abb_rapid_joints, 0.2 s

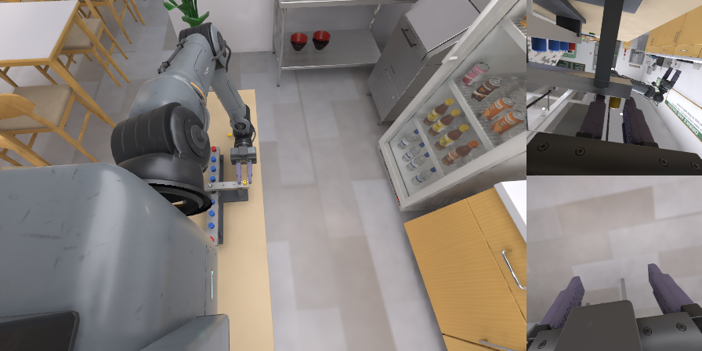R joints 9 -2 1 97 -21 -95 20, 520 -214 964, 21 0 -98, 0 -100 0, 94. L joints 19 81 -96 83 -10 85 3, 127 387 975, -2 -100 -5, 100 -2 0, 27. Torso joints 581. Base. Head 85 65. Camera 165 61 1692, 4 43 -90, 100 -9 0
T_ROB_R: MoveAbsJ [9.4,-2.0,1.2,97.5,-20.9,-95.1,19.6], vmax, fine, tool0;
T_ROB_R: g_MoveTo 94.0;
T_ROB_L: MoveAbsJ [19.2,80.7,-96.5,82.7,-10.4,85.4,2.6], vmax, fine, tool0;
T_ROB_L: g_MoveTo 26.9;
Set_torso [580.5];
Set_base [0.0,0.0,0.0];
Set_head [85.0,64.7];

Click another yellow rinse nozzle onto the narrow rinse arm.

T_ROB_R: MoveAbsJ [9.4,-2.0,1.1,97.4,-20.9,-95.1,19.7], vmax, fine, tool0;
T_ROB_L: MoveAbsJ [22.4,84.1,-98.5,86.6,-12.4,84.0,1.7], vmax, fine, tool0;
T_ROB_L: g_MoveTo 33.9;
Set_base [-0.2,0.0,0.0];
Set_head [84.9,64.7];
